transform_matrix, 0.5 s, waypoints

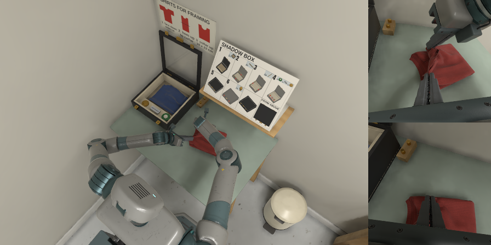R 725 205 52, 40 15 -90, 19 -98 -8, 3. L 599 241 50, 64 -34 -68, -13 -93 34, 3. Base. Camera 61 -284 1565, 35 36 -87, 61 -79 -9
right matrix: 0.895 0.190 0.404 0.725 0.138 -0.978 0.154 0.205 0.425 -0.082 -0.902 0.052; gripper: 0.003
left matrix: 0.753 -0.133 0.645 0.599 0.128 -0.932 -0.341 0.241 0.646 0.339 -0.684 0.050; gripper: 0.003
base: 0.000 0.000 0.000

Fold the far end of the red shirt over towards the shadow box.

right matrix: 0.893 0.189 0.408 0.722 0.139 -0.979 0.150 0.216 0.428 -0.078 -0.901 0.048; gripper: 0.025
left matrix: 0.752 -0.163 0.639 0.596 0.126 -0.915 -0.382 0.249 0.648 0.368 -0.667 0.044; gripper: 0.002
